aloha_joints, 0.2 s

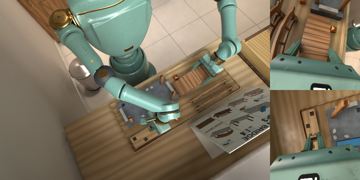R joints 92 -6 -89 34 108 -124 -10, 627 -106 93, 2 -42 -91, -100 -5 -1, 16. L joints 69 62 -73 94 -92 74 -87, 497 258 50, 4 -59 -81, -100 -5 0, 86. Torso joints 291. Base. Camera 715 -136 923, -34 6 -94, 45 89 -11
[1.204, 1.074, -1.271, 1.634, -1.611, 1.296, -1.523, 0.78, 1.602, -0.098, -1.548, 0.596, 1.877, -2.162, -0.179, 0.14, 0.291, 0.000, 0.000, 0.000]

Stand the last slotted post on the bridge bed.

[1.203, 1.075, -1.272, 1.635, -1.614, 1.293, -1.522, 0.69, 1.640, -0.069, -1.528, 0.664, 1.940, -2.247, -0.117, 0.00, 0.291, 0.000, 0.000, 0.000]
